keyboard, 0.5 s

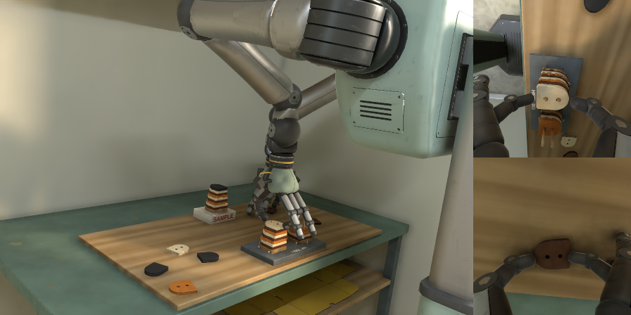R 152 427 1409, 0 100 0, -54 0 -84, 45, tips 0 -33 129, 23 94 136, 0 30 130, -23 95 135. L 130 354 1048, 1 100 -1, -71 2 71, 50, tips 0 35 130, 23 -95 135, 0 -33 132, -23 -97 134. Base. Camera 444, 2 18 98, 100 -10 0

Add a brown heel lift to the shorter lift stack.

R> r7 x15 L> a1 r15 x3 thumb 0 -2 0 index 0 -3 -2 middle 0 1 0 ring 0 -1 -1
